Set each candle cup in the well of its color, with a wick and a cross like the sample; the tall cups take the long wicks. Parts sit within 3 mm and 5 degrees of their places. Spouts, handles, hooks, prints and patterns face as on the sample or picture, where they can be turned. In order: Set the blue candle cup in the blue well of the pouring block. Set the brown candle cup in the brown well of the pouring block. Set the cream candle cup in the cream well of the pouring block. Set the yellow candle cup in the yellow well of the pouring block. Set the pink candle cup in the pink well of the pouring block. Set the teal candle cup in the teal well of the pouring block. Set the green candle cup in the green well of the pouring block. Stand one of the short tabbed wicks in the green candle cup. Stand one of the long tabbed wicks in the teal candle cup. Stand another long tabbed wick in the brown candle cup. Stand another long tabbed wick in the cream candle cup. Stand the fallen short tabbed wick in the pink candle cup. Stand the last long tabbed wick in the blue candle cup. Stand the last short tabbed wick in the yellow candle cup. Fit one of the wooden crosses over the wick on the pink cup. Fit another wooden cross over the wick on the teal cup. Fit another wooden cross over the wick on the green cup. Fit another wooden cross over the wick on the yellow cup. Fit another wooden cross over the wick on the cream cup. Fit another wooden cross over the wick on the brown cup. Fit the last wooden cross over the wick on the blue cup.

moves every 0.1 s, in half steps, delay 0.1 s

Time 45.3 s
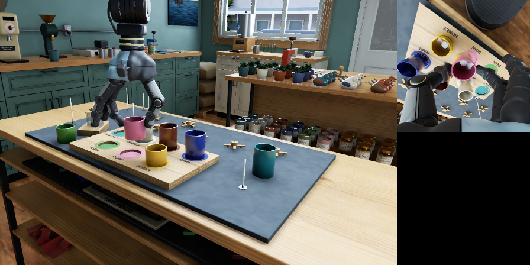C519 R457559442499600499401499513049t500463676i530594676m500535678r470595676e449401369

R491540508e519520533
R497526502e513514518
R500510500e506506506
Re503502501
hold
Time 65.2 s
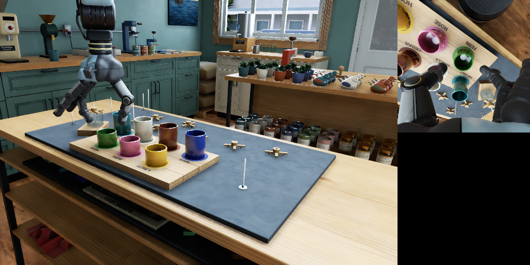C519 R433562460499600500401499513075t500450676i530624657m500548678r470623659e444401390

R498476505t500509500m500491500
R494458522501500502500t500511500m500489500
R490448543499500503500t500512500m500489500
R486456572499500503500t500512500m500489500
R481474593499500503500t500512500m500488500
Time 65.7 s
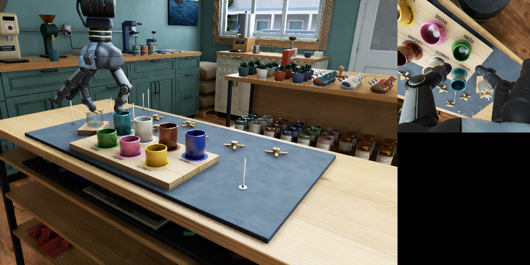C519 R432553466498600500401498513051t500461676i530625657m500536678r470623659e442399387

R478494607500500504500t500505500m500497500
R477504610t500504499i500498502m500494499r500501499
R478508607t500501500i500500501m500499500r500502498
R476508608501500502500t500505500m500496500
R476510608502500503500m500497500
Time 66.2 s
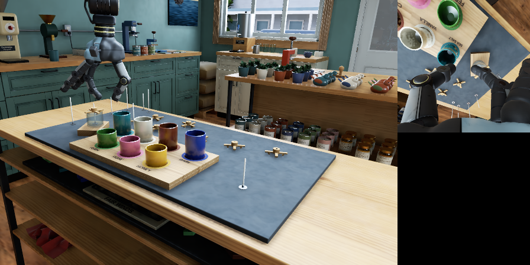C519 R427552493496600500401496513034t500470676i530625657m500527678r470622659e446408403

R478512607t500501500
R476510608t500506498i500498502m500490497r500500499
R474508609503500501500t500501500i500501499m500499500r500503497
R476510608504500502500t500505499i500500499m500495499r500502498
R478510607502500503500t500499501i500502498m500504502r500505495
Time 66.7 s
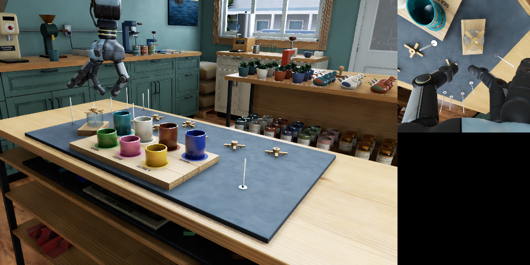C519 R420554521493600500401493514023t500475675i530623659m500521677r470620661e447422424

R478510607i500503497r500503497
R476510608504500502500
R477510602r500503497
R480510594504500502500i500505496r500503497
R482514577r500503497
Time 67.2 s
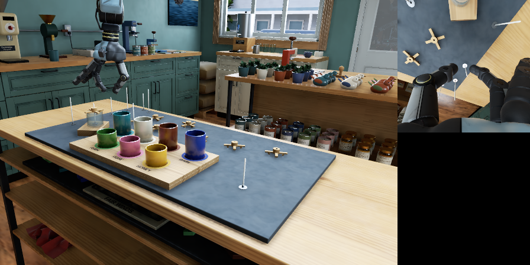C519 R415557548490600501401490513026t500474676i530622660m500523678r470618662e442438442

R487518558i500503497r500507494
R495518535
R497516515r500508493
R500510504r500503497
hold
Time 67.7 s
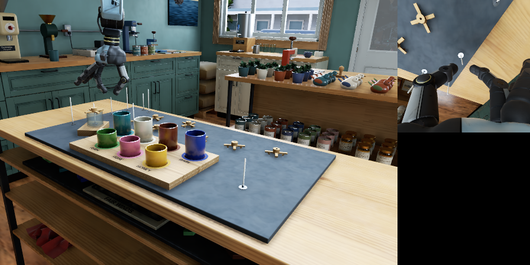C519 R413561559490599501401490513026t500474676i530625656m500523678r470625657e438449452

hold
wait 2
R498508501t500503500m500496500
R498520501499498503500t500505500m500495500
R498532501m500495500
R501536502t500505500m500495500
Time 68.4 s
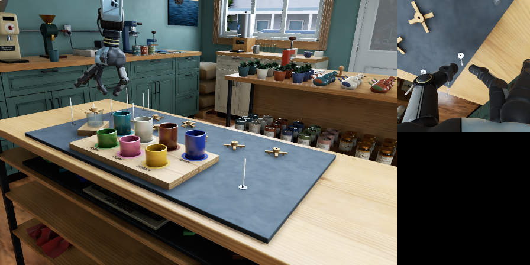C519 R412563559489599501401489513021t500476676i530625656m500521678r470625657e438450453

R500530500t500505500m500495500
R500522500t500505500m500495500
Rt500505500m500495500
R500502500t500505500m500495500
Rt500505500m500495500
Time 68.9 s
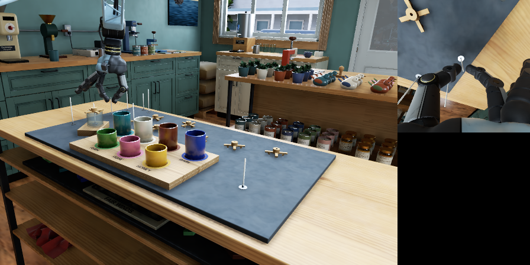C519 R412570559489599501401489513007t500483676i530625656m500514678r470625657e439454454

Rt500505500m500495500
Rt500505500m500495500
Rt500502499i500498502m500495498r500498502
Ri500493506m500495497r500493506
hold
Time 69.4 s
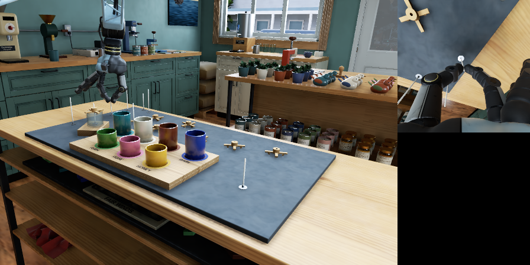C519 R412570559489599501401489513000t500488676i530625657m500510679r470624657e439454454

R500498500i500492506r500493506
R500488500i500493505r500494505
R501474497i500493505
R501450490r500499501
R504430479
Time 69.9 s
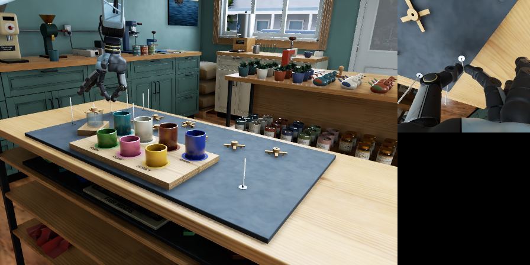C519 R412568559489599501401489513000t500487676i530614665m500510678r470615665e439452454

R509420456
R516426431i500499501r500501499
R521440410
R522456400
R524472392
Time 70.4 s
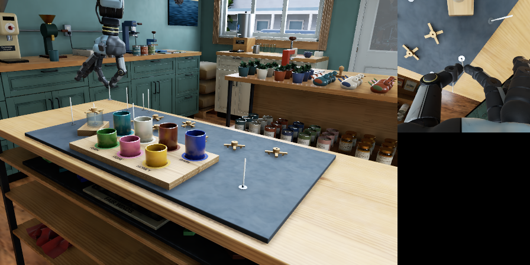C519 R415550546489599502401489513000t500487676i530611667m500510678r470614666e443436440

R525480389
R525484389
R525486389497500499500
R523486390e514448414
R523486390
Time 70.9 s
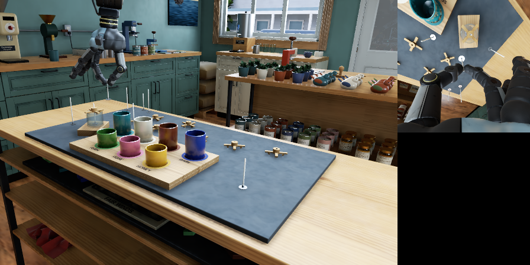C519 R421545519490599502401489512000t500487676i530611668m500510678r470613667e447419419

R525486389498502501500
R523486390
R523486390
R523488390
R526494391
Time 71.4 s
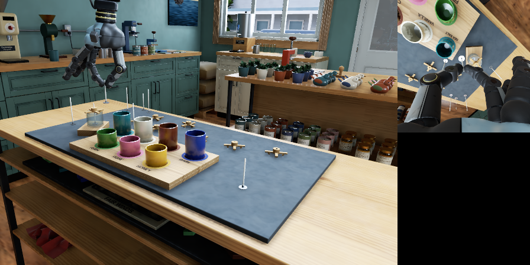C519 R426541491490599502401490513000t500487676i530611668m500510678r470613667e447406396

R524502392
R520518401
R518536414
R512548440
R508550466e522516502
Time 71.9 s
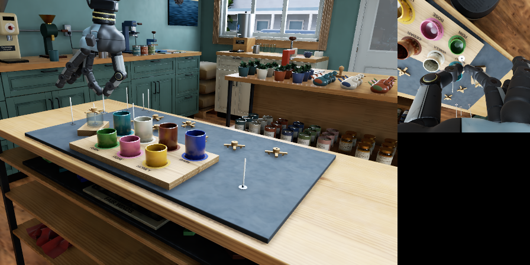C519 R432544465490599502401490513000t500487676i530611668m500509678r470613667e444398377

R504540486
R500526496
R500512500
Rt500503499m500497499
R500500500
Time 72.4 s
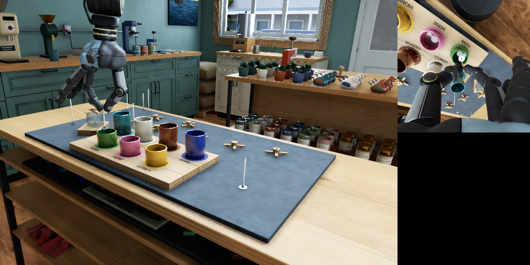C519 R433553460490599502401489513000t500487676i530611668m500509678r470613667e448401379

hold
hold
hold
R503510501
R505522502
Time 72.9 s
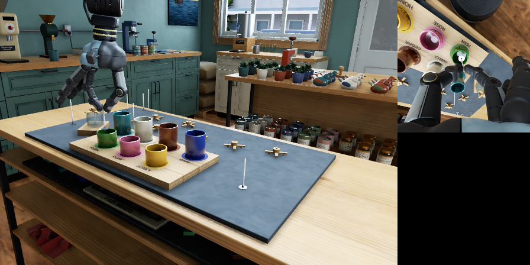C519 R433553460490599501401490513000t500487676i530611668m500510678r470613667e448401379

R505536502
R503544501
R500542500
R500534500
R500524500
